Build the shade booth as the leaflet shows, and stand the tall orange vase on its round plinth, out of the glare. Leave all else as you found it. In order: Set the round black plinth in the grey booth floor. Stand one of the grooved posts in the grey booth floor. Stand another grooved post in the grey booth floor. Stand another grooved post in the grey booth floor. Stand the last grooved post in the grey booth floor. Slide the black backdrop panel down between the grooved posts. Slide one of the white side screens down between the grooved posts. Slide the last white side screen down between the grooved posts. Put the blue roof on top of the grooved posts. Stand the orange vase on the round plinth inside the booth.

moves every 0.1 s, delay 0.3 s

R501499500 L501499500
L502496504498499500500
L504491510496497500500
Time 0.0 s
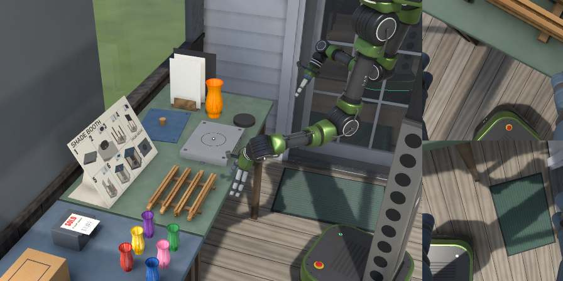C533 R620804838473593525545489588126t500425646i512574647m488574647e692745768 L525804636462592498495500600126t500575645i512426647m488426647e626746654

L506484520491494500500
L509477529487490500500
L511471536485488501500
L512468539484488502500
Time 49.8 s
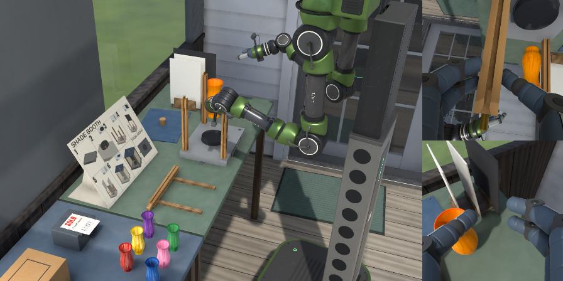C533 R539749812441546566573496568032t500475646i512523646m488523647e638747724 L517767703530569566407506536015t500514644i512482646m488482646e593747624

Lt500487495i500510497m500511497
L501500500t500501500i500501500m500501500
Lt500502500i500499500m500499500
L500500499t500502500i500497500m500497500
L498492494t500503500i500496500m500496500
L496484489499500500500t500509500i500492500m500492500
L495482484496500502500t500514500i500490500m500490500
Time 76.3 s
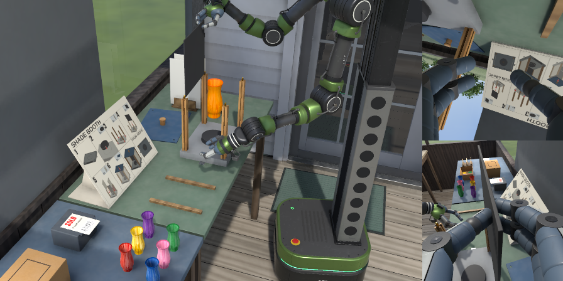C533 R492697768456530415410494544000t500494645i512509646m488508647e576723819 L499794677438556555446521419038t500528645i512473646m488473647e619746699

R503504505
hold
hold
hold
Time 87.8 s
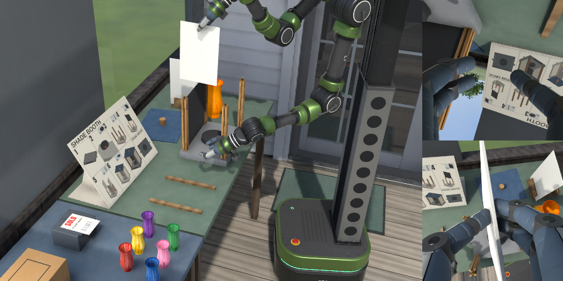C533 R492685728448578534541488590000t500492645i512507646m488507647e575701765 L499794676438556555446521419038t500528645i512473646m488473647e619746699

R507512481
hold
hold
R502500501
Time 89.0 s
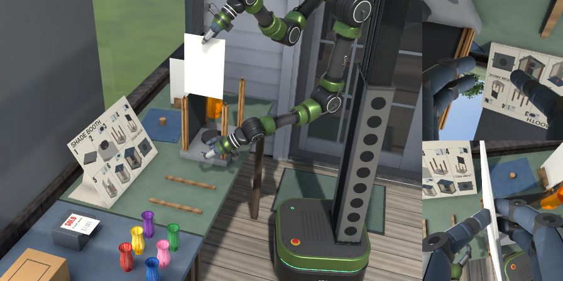C533 R496690710449579533541488591000t500492645i512507646m488507647e580697756 L499794676438556555446521419038t500528645i512473646m488473647e619746699

hold
hold
hold
hold
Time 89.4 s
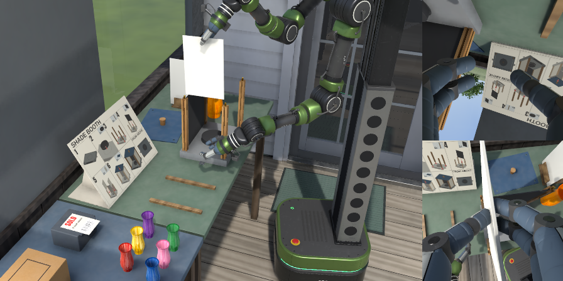C533 R495691711453582532539488591000t500492645i512507646m488507647e578695757 L499794676438556555446521419038t500528645i512473646m488473647e619746699

hold
hold
R501499502
hold
hold
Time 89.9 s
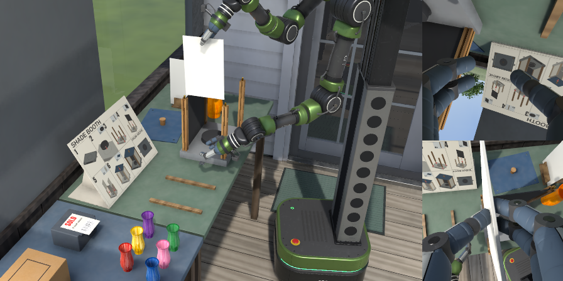C533 R495691711453582531539488591000t500492645i512507646m488507647e578695757 L499794676438556555446521419038t500528645i512473646m488473647e619746699

R502503502
R502507502
R502511502
R502511502
R502512502
R502512501
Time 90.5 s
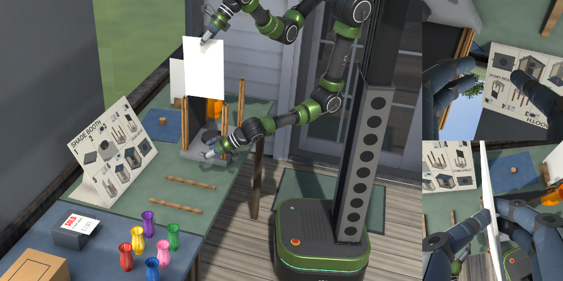C533 R495692711453582531539488591000t500492645i512507646m488507647e578696757 L499794676438556555446521419038t500528645i512473646m488473647e619746699

R500510502
R499507502
R503506501501500502500
R508506499502500504500
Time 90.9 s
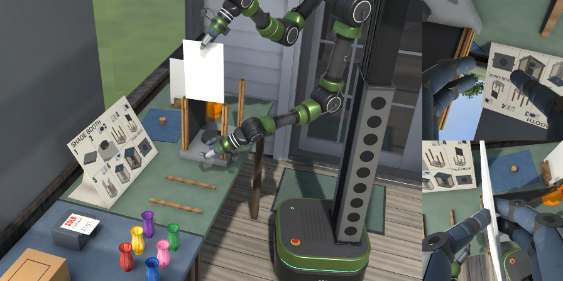C533 R495695711453582531539488591000t500492645i512507646m488507647e579699758 L499794676438556555446521419038t500528645i512473646m488473647e619746699

R510505498
hold
hold
hold
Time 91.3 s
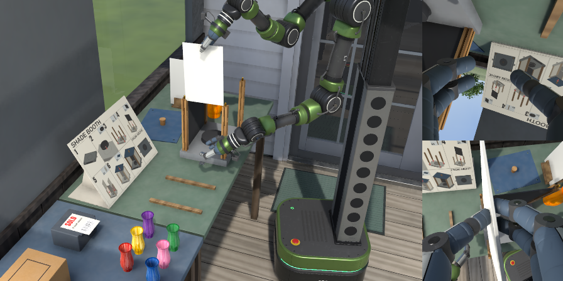C533 R495698711452582532539488591000t500492645i512507646m488507647e580701759 L499794676438556555446521419038t500528645i512473646m488473647e619746699

hold
R502510502
R502521502t500522488i500479488m500477488
R503535502
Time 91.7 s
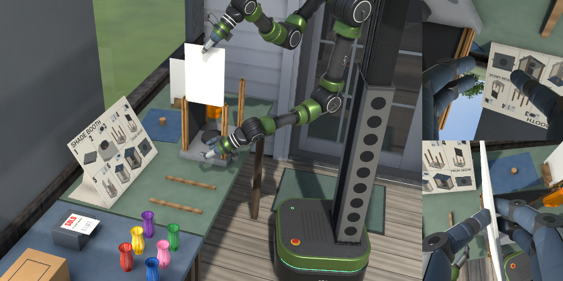C533 R497699711450580533540488591000t500492645i512507646m488507647e582702759 L499794676438556555446521419038t500528645i512473646m488473647e619746699

R503543501
R503551501
R503557501
R502562502
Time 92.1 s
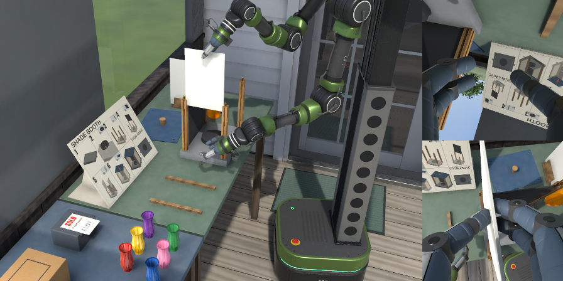C533 R497704711450580533540488591000t500492645i512507646m488506647e583705760 L499794676438556555446521419038t500528645i512473646m488473647e619746699

R502564502
R502564502
R502565502
R502565501
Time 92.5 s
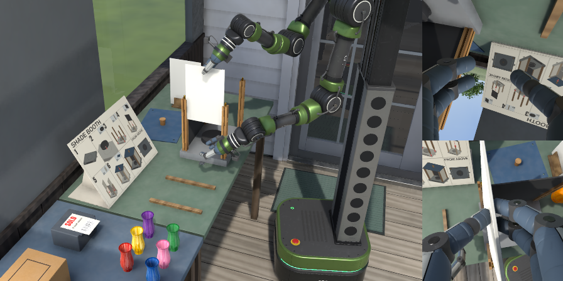C533 R497721711450580533540487591000t500492645i512507646m488506647e587712764 L499794676438556555446521419038t500528645i512473646m488473647e619746699

R502564501
R502557501
R502550501
R502537501
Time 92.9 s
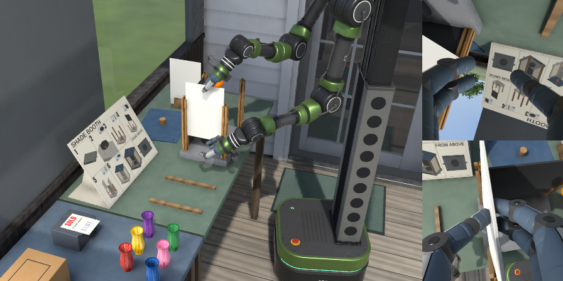C533 R497744711450580533540487591000t500492645i512507646m488506647e591719768 L499794676438556555446521419038t500528645i512473646m488473647e619746699

R502527501
R502515502
hold
hold
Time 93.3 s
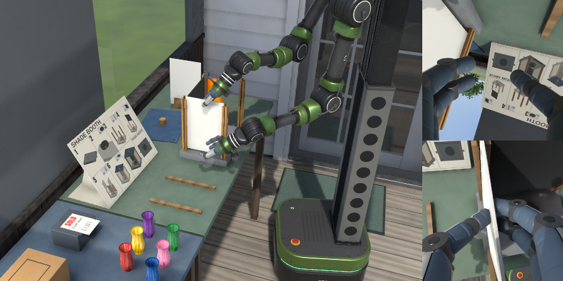C533 R497760711450580533540487591000t500492645i512507646m488506647e593721769 L499794676438556555446521419038t500528645i512473646m488473647e619746699

R501501502500499500500
hold
hold
hold
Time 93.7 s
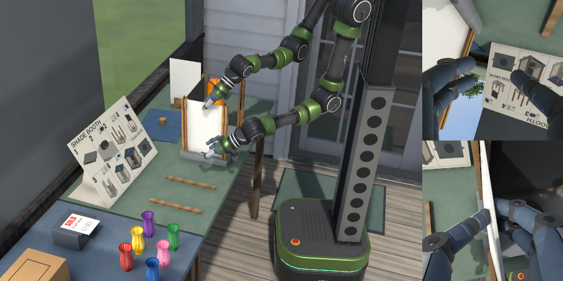C533 R497762711450580533540488591000t500492645i512507646m488506647e593722770 L499794676438556555446521419038t500528645i512473646m488473647e619746699

Rt500517492i500484492m500483492
R501500501t500506498i500494498m500494498
Rt500499500i500501500m500501500
R501497501t500498500i500502500m500502500
R501488502t500497499i500503499m500503499
R501477502t500496500i500504500m500504500
R500468505t500487500i500512500m500513500
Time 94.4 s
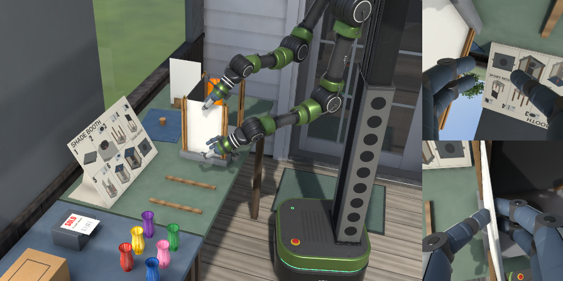C533 R497762711449580532539488591001t500490645i512508647m488508647e593722770 L499794676438556555446521419038t500528645i512473646m488473647e619746699

R499465511500500501500t500487501i500513501m500514500
R496469526501500502500t500490500
R491475542i500506500
R487482557502500503500
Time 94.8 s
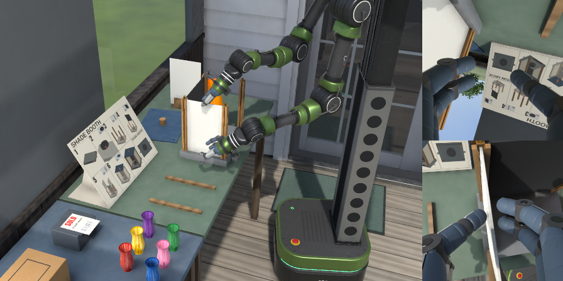C533 R497756711449580532539488591017t500482645i512516646m488516647e593722770 L499794676438556555446521419038t500528645i512473646m488473647e619746699

R485487566502500503500
R484492571502500504500
R484495573502500504500
R485497573502500504500
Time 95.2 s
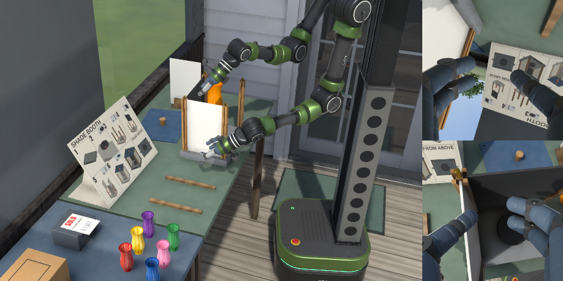C533 R494748723447578533539488591032t500475645i512524646m488524647e593725775 L499794676438556556446521419038t500528645i512473646m488473647e619746699

R485499573502501504500
R486500574503501505500
R487501574503501505500
R490502575503500506500
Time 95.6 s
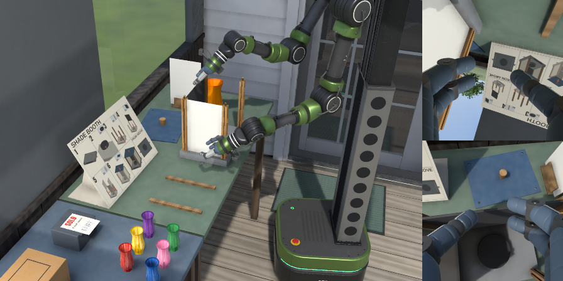C533 R488747746444576534539488591032t500475645i512524646m488524647e595731786 L499794677438556555446521419038t500528645i512473646m488473647e619746699

R493503575503500507500
R496503575503501507500
R499503575503501507500
R501503575502501507500
